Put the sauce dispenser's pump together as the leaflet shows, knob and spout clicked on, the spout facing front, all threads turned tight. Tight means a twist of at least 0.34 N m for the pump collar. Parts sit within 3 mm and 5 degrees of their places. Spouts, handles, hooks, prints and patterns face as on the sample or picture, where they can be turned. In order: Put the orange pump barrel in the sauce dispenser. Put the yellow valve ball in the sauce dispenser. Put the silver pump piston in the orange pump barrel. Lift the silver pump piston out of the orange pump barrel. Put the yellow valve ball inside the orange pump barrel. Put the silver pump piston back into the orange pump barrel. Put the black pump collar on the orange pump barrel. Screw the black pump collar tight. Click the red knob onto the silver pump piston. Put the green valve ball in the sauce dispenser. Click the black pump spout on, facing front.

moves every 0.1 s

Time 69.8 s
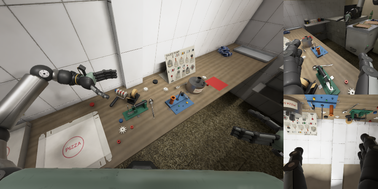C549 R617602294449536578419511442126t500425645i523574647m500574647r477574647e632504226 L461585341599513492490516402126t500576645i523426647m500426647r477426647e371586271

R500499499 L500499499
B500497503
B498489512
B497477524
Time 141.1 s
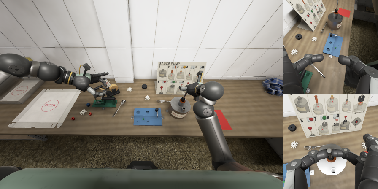C549 R575610354509570571599496491004t500486629i523578645m500508630r477578645e594631255 L455591338580558517521500402029t500525629i523399630m500478631r477397629e362568262

hold
R501499498 L502500498
R502499498 L503500498
hold
hold
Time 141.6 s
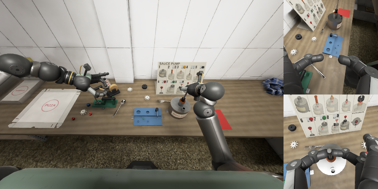C549 R575610354509570571599496491004t500486629i523578645m500508630r477578645e593631255 L456591338580558517521500402029t500525629i523399630m500478631r477397629e362568262

hold
R501501499
R502503499500500501500
R503504500
R503504500501500501500
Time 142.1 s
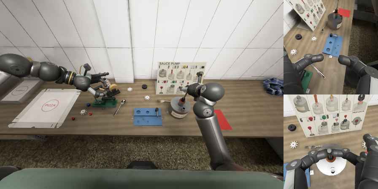C549 R576611354509570571600497491004t500486629i523578645m500508630r477578645e591632254 L456591338580558517521500402029t500525629i523399630m500478631r477397629e362568262

R502505499
R501505498
R501505498
R501505499 L501499499
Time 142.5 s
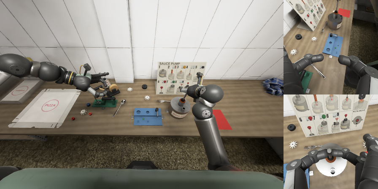C549 R576614354508569572600498491004t500486629i523578645m500508630r477578645e589633252 L456591338580558517521500402029t500525629i523399630m500478631r477397629e362568262

R501505499
R500505499
hold
R501501498
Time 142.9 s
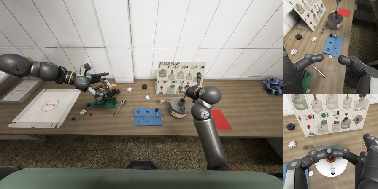C549 R576616354508569572600498491004t500486629i523578645m500508630r477578645e587634251 L456591338580558517521500402029t500525629i523399630m500478631r477397629e362569263

hold
hold
R501508499
R501518499
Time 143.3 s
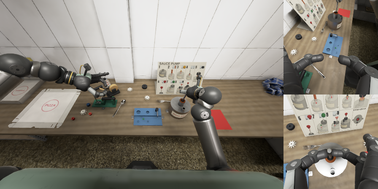C549 R576617354508569572600498491004t500486629i523578645m500508630r477578645e586635249 L456591338580558517521500402029t500525629i523399630m500478631r477397629e362569263

R500524498
R500523498
R501521499
R501517499
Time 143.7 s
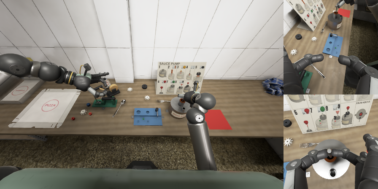C549 R576627354508569572600498491004t500486629i523578645m500508630r477578645e573639243 L456591338580558517521500402029t500525629i523399630m500478631r477397629e362569263

R501510499
hold
hold
R502504499499500500500
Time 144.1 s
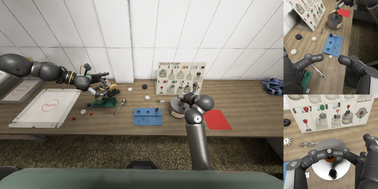C549 R576629354508568572600498491004t500486628i523578645m500508630r477578645e569639243 L456591338580558517521500402029t500525629i523399630m500478631r477397629e363569263

hold
hold
hold
Rt500511494m500482488
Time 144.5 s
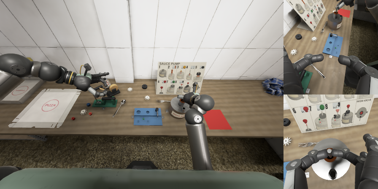C549 R576628354508569572600498491004t500486628i523578645m500508630r477578645e570639243 L456591338580558517521500402029t500525629i523399630m500478631r477397629e363569263

Rt500503505i500505498m500490499r500505498
Rt500480518i500513493m500517517r500513493
Rt500455519i500514492m500545520r500514492
Rt500443510i500513491m500561512r500513491
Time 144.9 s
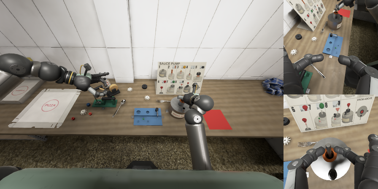C549 R576630354508569572600498491037t500470645i523589640m500524647r477589640e569639242 L456591338580558517521500402029t500525629i523399630m500478631r477397629e362569263

Rt500458501i500513490m500546501r500513490
Ri500510492m500525496r500510492
Rt500489497m500512497
Rt500494498
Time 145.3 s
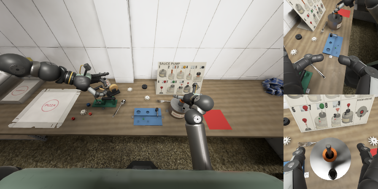C549 R576630354508569572600498491125t500428646i523601630m500571648r477601630e569639242 L456591338580558517521500402029t500525629i523399630m500478631r477397629e362569263

R501498500 L501498499
R501494499e506493502 L501494499e501495501
R501486499e504486501 L501486499e501487501
R501479499500500500500e505480501 L501479498e501482502
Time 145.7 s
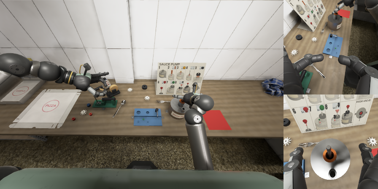C549 R576629354509569572600497491126t500425645i523602630m500573647r477602630e572639242 L456590338580558517521500402029t500525629i523399630m500478631r477397629e362568263

R500474498e510478503 L501474498e501480503
R500475498e507478503 L502475498e501480503
R501477499e501479503 L502477499e501480502
R501479500e498480502 L501479499e501481502
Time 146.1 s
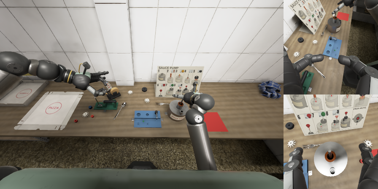C549 R576628354509569572600497491126t500424645i523602630m500573647r477602630e575637243 L456589338580558517521500402029t500525629i523399630m500478631r477397629e362567263

R501481499e496481501 L500481499e501482501
R501481499e496480500 L501480499e501481501
R501483498e492481499 L501482498e500481501
R501488498e486484497 L501488498e500484500
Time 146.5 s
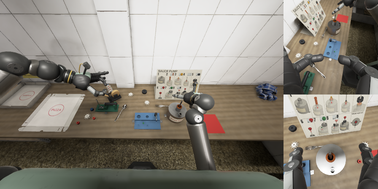C549 R576628354509569571600497491126t500424645i523602630m500573647r477602629e574639242 L456589338580558517521500402029t500525629i523399630m500478631r477397629e362568263

hold
hold
hold
hold
